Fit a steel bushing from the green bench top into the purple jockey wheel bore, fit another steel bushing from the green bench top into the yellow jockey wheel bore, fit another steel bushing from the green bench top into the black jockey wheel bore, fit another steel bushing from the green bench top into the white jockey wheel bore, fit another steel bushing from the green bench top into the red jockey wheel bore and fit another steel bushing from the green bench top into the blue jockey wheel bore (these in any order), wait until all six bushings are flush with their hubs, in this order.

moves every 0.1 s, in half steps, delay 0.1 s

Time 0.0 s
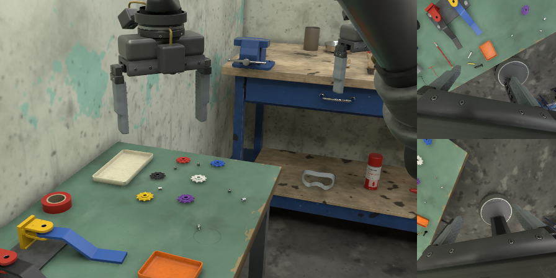C522 R579565479500600500590500544110e643486477 L483559407500600500590500544110e513481351

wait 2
L498502497502498499500
L496504493505496497500
L493508488507492496500
L491512484510490494500
L490518483514488492500e488530454
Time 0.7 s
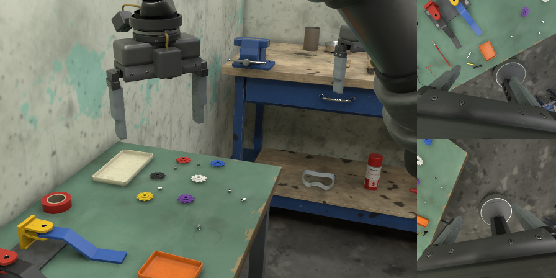C522 R579565479500600500590500544110e643486477 L482560406502600504588496547110e512482348

L487524482517486490500e485538446
L488530484519484489500e480548440
L490536487522482485500e473560437
L493544492522482483500e472572438
L498550501525484479500e469584442
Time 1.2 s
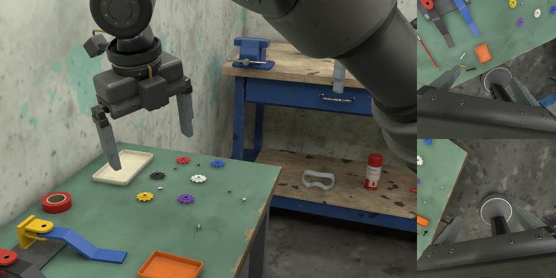C522 R579565479500600500590500544110e643486477 L479568402511597521580478557110e507494334

L503556514527484478500e466594448
L511560528527486475500
L519560542526490473500
L526562559525492472500e457616490
L532564572523494471500e454624508
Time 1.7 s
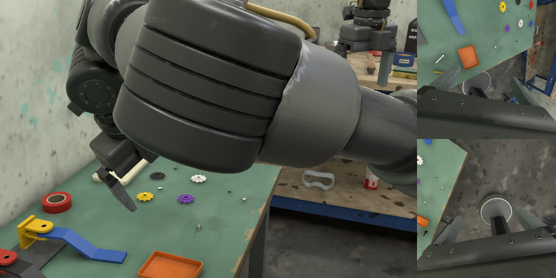C522 R579565479500600500590500544110e643486477 L481583408528585545565449557110e498518323

L537570580516494472500e454622528
L542578586507496473500e453614550
L548582592500498475500e455602571
Re499500498 L557582596495502480500e458592588
L566578600489506485500e463576604
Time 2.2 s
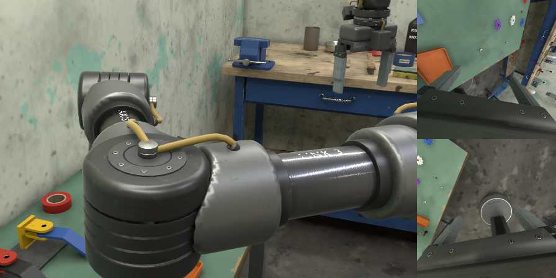C522 R579565479500600500590500544110e643486477 L492602430545572552548431554110e486547332

L571562605487510494500e466554623
L575554603484512500500e474536632
L575544595485514506500e481514633
L569532589485514513500e489496635
L559522579484514521500e499476632
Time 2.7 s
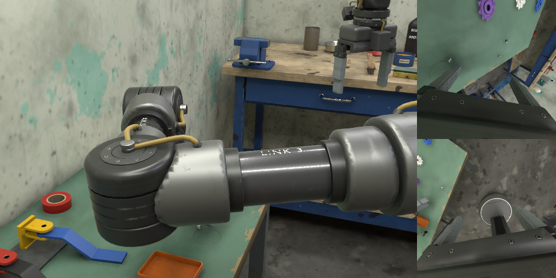C522 R579566479500600500590500544110e643486476 L511617455552577538552437557110e478561363

L550514571484514525500e505460630
L536506563486514531500e515450623
L522500554488510535500e522438607
L509494548489508536500e529432599
L498488540491508537500e532430585
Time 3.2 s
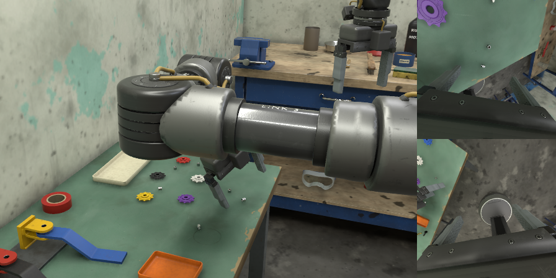C522 R579566479500600500590500544110e643486477 L520620472533592522571460557110e481550395

L490478538494506538500e535428574
L481478531496504537500e538430563
L477474529496502534500e539432552
L476472523499500531500e535442542
L477472520500500528500e529454532
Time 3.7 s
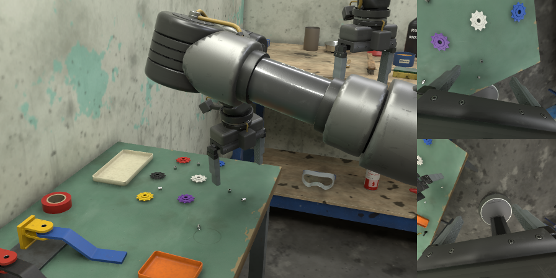C522 R579566479500600500590500544110e643486476 L516614480504598517582487556110e490533413

L478476515499500523500e526460525
L484480512500500516500e522468518
L490486506500500509500
L495494503500500504500
L498498501
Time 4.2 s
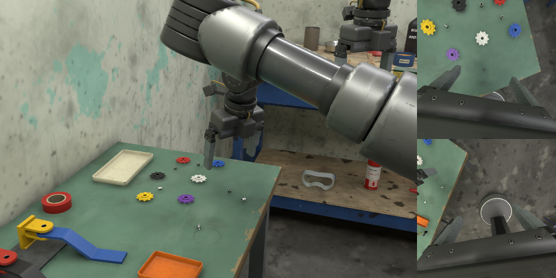C522 R579565479500600500590500544110e643486477 L512609483489598517583499556110e496524418

hold
hold
L500516500500500500460
L499536498500500500460
L499556498500500500460
L499566498
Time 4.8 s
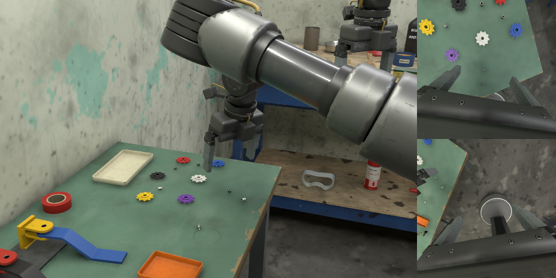C522 R579565479500600500590500544110e643486476 L512613483489598517583500556110e496526419

L500558500501500502460
L500540500501500502460e500518509
L502518499500500500460
L502504499500500500465
hold
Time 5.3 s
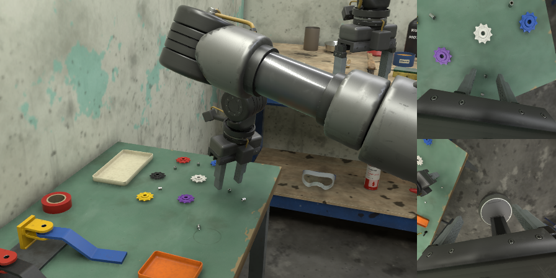C522 R579565479500600500590500544110e643486477 L512625483488598517583500556039e496532421

hold
hold
L500506500
L502512499
L502514499
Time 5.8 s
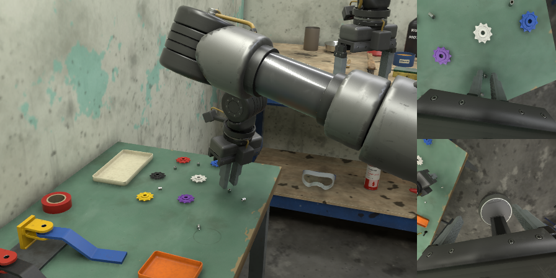C522 R579565479500600500590500544110e643486477 L512625483488598517583500556019e495532421

L500510500
L500506500
L500504500
hold
L500500500500500500488
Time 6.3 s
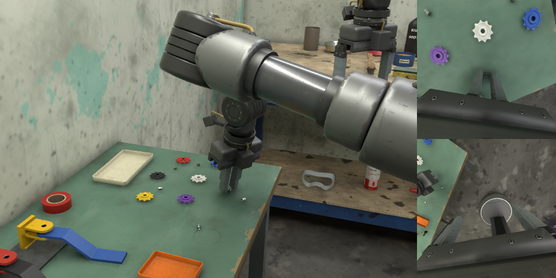C522 R579565479500600500590500544110e643486477 L512627483488598517583500556019e495534422

hold
hold
hold
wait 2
L499486507
L498474517
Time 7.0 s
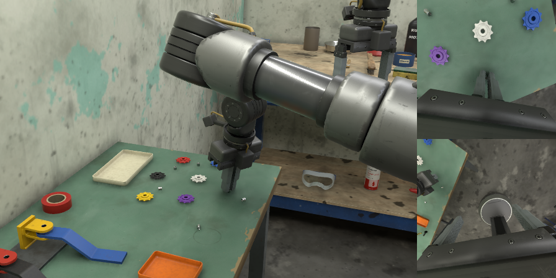C522 R579565479500600500590500544110e643486477 L512627483488598517583500556008e495534422

L496466537
L490468556
L488474576
L485482587
L484490594e559506568
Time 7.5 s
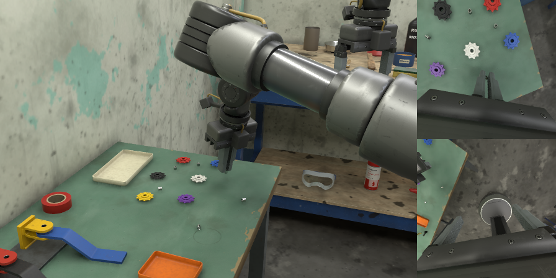C522 R579565479500600500590500544110e643486477 L510620496489598517583500556008e501531428

L483496592e567508570
L486504581
L488510569
L491512549
L493512532
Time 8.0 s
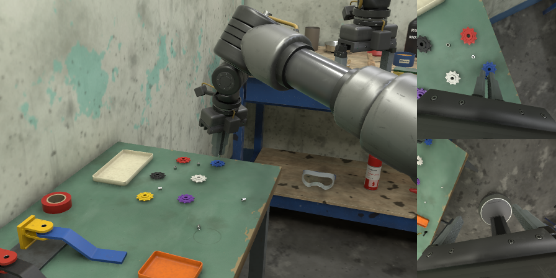C522 R579565479500600500590500544110e643486476 L506620517489598517583500556008e517535444

L496508514
hold
hold
L500500500
hold
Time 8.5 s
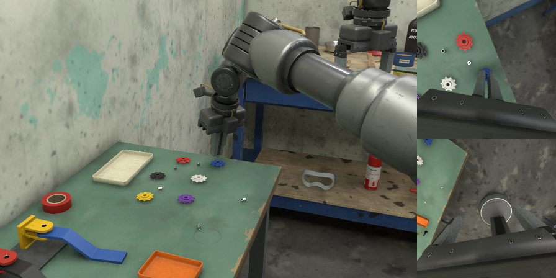C522 R579565479500600500590500544110e643486476 L506622520488598517583500556008e521538448

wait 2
L502508499
L502516499
L502518499
L501512502
L500508500
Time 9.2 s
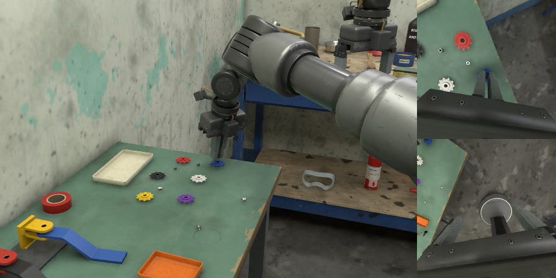C522 R579565479500600500590500544110e643486476 L506624520488598517583500556008e521540448

L502506499
L502506499
L500504500
hold
hold
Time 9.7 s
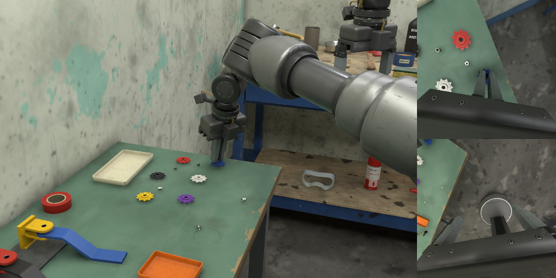C522 R579565479500600500590500544110e643486476 L506626520488598517583500556008e521541449

hold
L502500499500500500511
hold
L500500500
hold
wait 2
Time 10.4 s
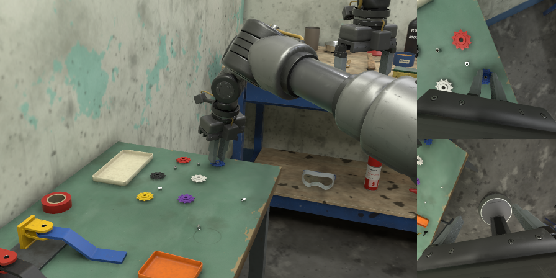C522 R579565479500600500590500544110e643486476 L506626520488598517583500556019e521541449

L495490499504500502500
L487482498506500503500
L472478495507500505500
L459482493508500507500
L452492493511500507500
L454502492511500507500
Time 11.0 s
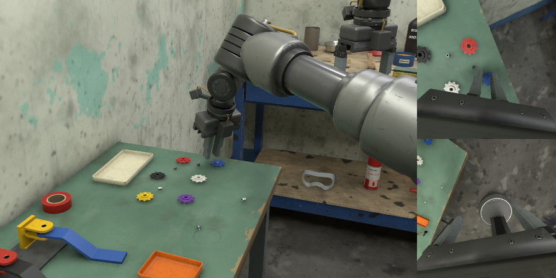C522 R579565479500600500590500544110e643486476 L501623519485596522583500556019e516539445

L464510493507500505500
L478510498506500503500
L493508499
hold
hold
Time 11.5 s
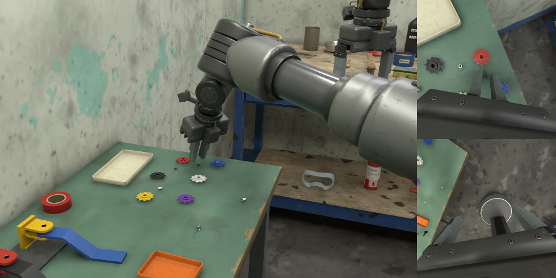C522 R579565479500600500590500544110e643486476 L493624518481594528583500556019e510540440

hold
hold
L500506500
L501512502
L503512501
L502510499
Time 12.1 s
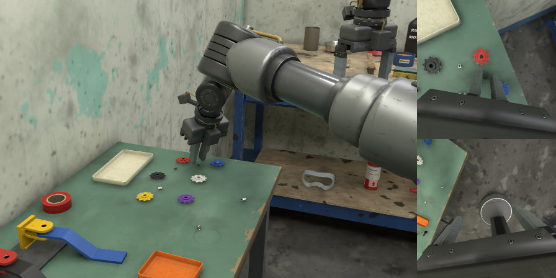C522 R579565479500600500590500544110e643486476 L493626518481594529583500556019e510541440

hold
L500504500
hold
L500500500500500500488
hold
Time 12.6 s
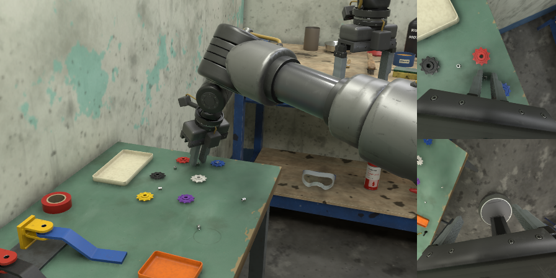C522 R579565479500600500590500544110e643486476 L493627518481594528583500556019e510542440

hold
hold
L500500500
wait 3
L495484503
L487470510
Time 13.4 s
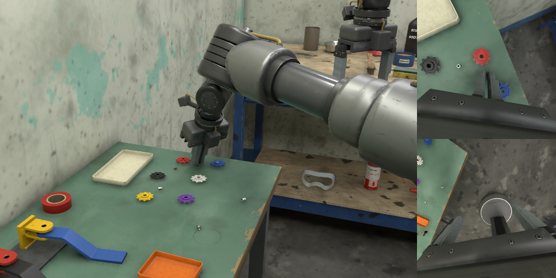C522 R579565479500600500590500544110e643486476 L493627518481594528583500556008e510542440

L468466521
L454476528
L454490528
L468502521
L483508510
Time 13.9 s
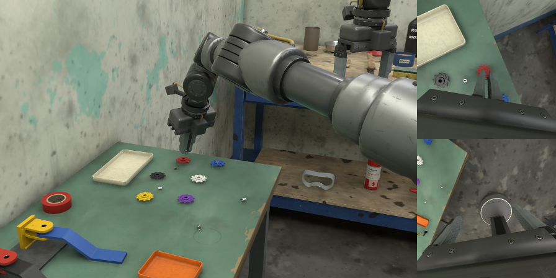C522 R579565480500600500590500544110e643486476 L485622524482594528583499556008e516543445

L495510503
L500510500
L500510500501500502500
hold
hold
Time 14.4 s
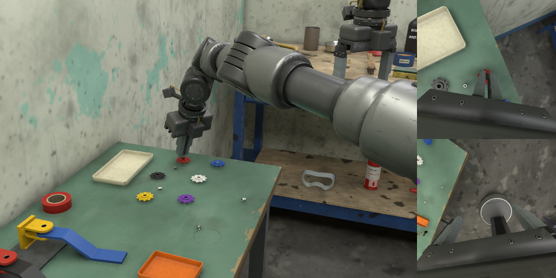C522 R579565479500600500590500544110e643486476 L483624524481594529583500556008e519546447

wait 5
L500502500
L500506500
L501508502
L501508502
hold
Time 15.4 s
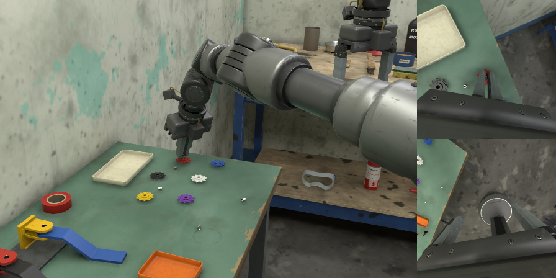C522 R579565479500600500590500544110e643486476 L483625525481594529583500556008e519547447

L499504498
hold
hold
hold
L500498500500500500511
hold
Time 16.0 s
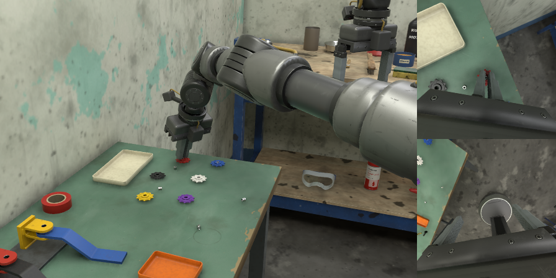C522 R579565479500600500590500544110e643486476 L483626525481594529583500556008e519548448

hold
hold
hold
hold
L500490496496500498500
L498482488494500497500
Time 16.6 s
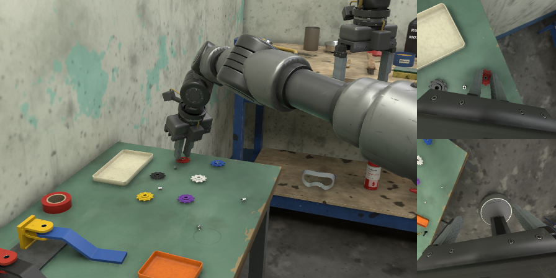C522 R579565479500600500590500544110e643486476 L483626525481594529583500556019e519548448

L491478473493500495500
L487484457490500494500
L482494453489500493500
L486506455489500493500
L487512466492500493500
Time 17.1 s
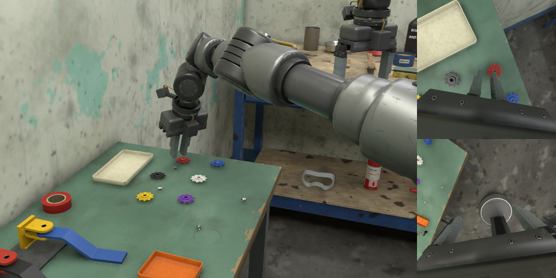C522 R579565479500600500590500544110e643486476 L480622517485596522583500556019e517544446

L495512480495500496500
L497508490496500498500
hold
hold
hold
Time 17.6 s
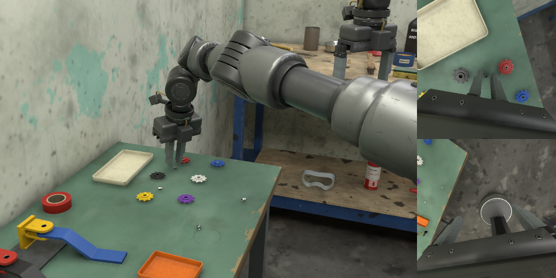C522 R579565479500600500590500544110e643486476 L479625512489598517583500556019e516546445

hold
L502506499
L503512501
L501514502e497500499
L501510502e497500499
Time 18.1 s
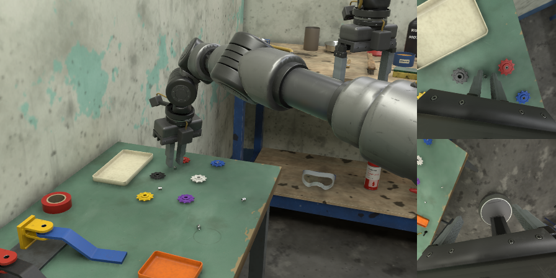C522 R579565479500600500590500544110e643486476 L479626512489598517583500556019e516547445

L499506498
L499504498
hold
hold
L501500502500500500488
hold
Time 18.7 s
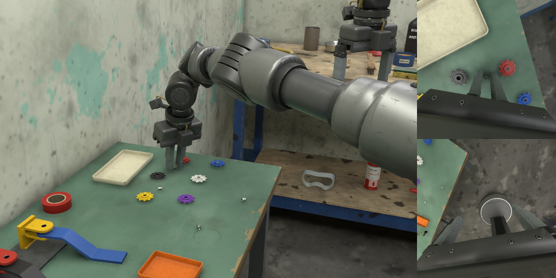C522 R579565479500600500590500544110e643486476 L479628512489598517583500556019e516547445

hold
hold
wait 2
L497488495
L492476491
L481468479
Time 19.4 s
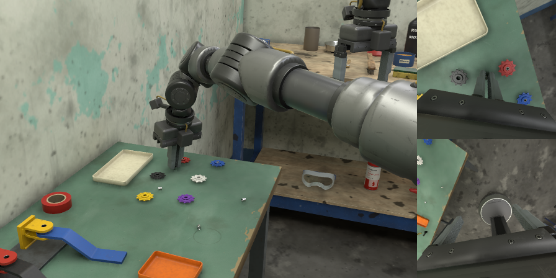C522 R579565480500600500590500544110e643486476 L479627512489598517583500556008e516547445

L471470468
L463480459
L461492460
L471502468
L480504481
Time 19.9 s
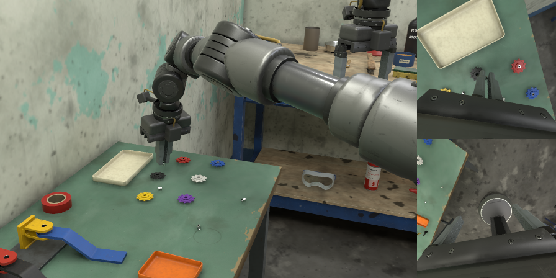C522 R579565479500600500590500544110e643486476 L471621504489598517583500556008e508541438

L492504491
hold
hold
hold
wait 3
L500508500
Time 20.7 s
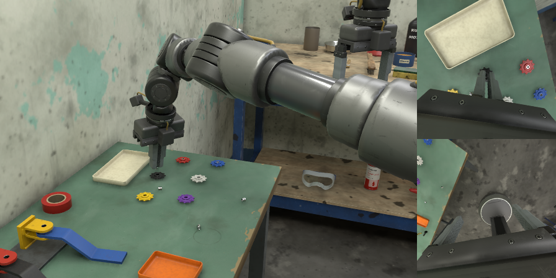C522 R579565479500600500590500544110e643486476 L469622502489598517583500556008e505541436

L500514500
L500516500
L500512500
L500510500
L500506500
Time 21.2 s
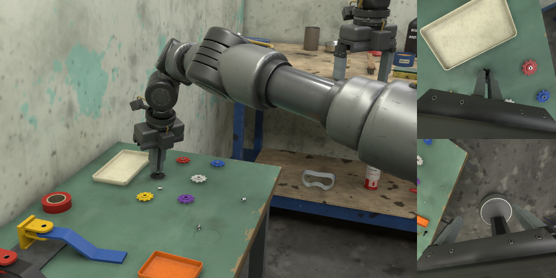C522 R579565479500600500590500544110e643486476 L468625502489598517583500556008e505543436

L500504500
L500502500
hold
hold
L500500500500500500511
hold
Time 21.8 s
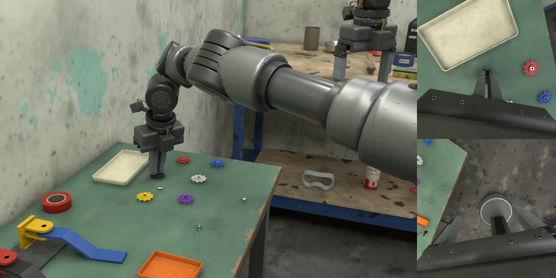C522 R579565479500600500590500544110e643486476 L468626502489598517583500556008e505544436

hold
hold
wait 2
L502496499
L500494500500500500482
L502496503
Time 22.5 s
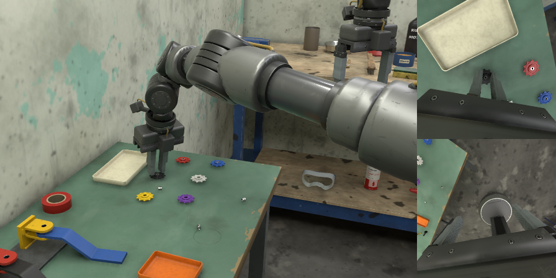C522 R579565479500600500590500544110e643486476 L468626502489598517583500556019e505544436

L503498510
hold
hold
hold
hold
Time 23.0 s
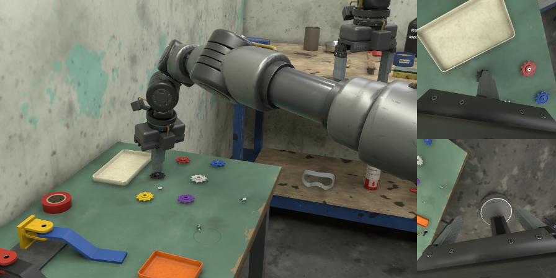C522 R579565480500600500590500544110e643486476 L469626503489598517583500556000e507544438

L500502500
L501506502
hold
L502504499
hold
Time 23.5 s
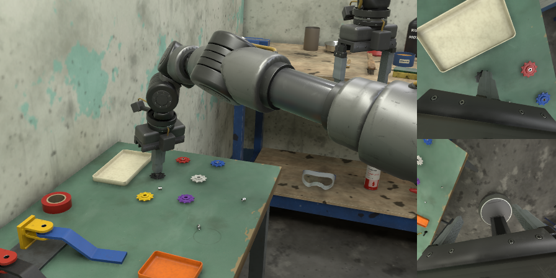C522 R579565479500600500590500544110e643486476 L469626503489598517583500556000e507545438

L500502500
hold
hold
hold
L500498500500500500518
